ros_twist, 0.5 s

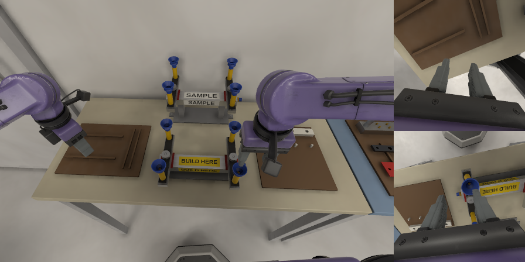R 339 -156 1058, 1 0 -100, 10 100 0, 50. L 437 318 1002, 0 0 -100, -64 -77 0, 38. Base. Camera 125 -3 1464, 61 -3 -79, -5 -100 0

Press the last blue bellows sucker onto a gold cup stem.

right_twist: {linear: {x: -0.002, y: -0.208, z: -0.003}, angular: {x: 0.00, y: 0.00, z: 0.00}}
right_gripper: {position: 0.050}
left_twist: {linear: {x: 0.000, y: 0.000, z: 0.000}, angular: {x: 0.00, y: 0.00, z: 0.00}}
left_gripper: {position: 0.038}
cmd_vel: {linear: {x: 0.000, y: 0.000}, angular: {z: 0.000}}
